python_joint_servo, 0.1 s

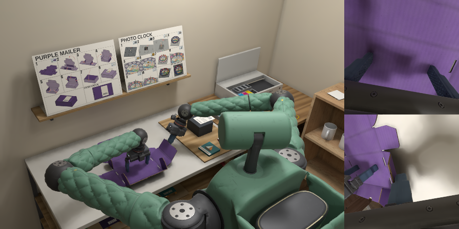R joints 89 53 -105 102 110 -53 39, 777 -213 75, 1 50 -86, -1 -86 -50, 0. L joints 82 26 -100 97 75 -76 73, 776 -9 16, 10 0 -99, -1 -100 0, 109. Torso joints 710. Base. Camera -456 706 1285, 67 -50 -55, -58 -81 4
right.servo_j([1.557, 0.927, -1.833, 1.772, 1.914, -0.926, 0.678])
right.gripper.move(0.000)
left.servo_j([1.439, 0.456, -1.741, 1.698, 1.316, -1.329, 1.278])
left.gripper.move(0.109)
torso.move(0.710)
base.move(0.000, 0.000, 0.000)

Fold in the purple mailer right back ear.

right.servo_j([1.639, 0.789, -1.907, 1.655, 1.800, -1.060, 0.784])
left.servo_j([1.433, 0.448, -1.752, 1.690, 1.305, -1.330, 1.283])
torso.move(0.711)
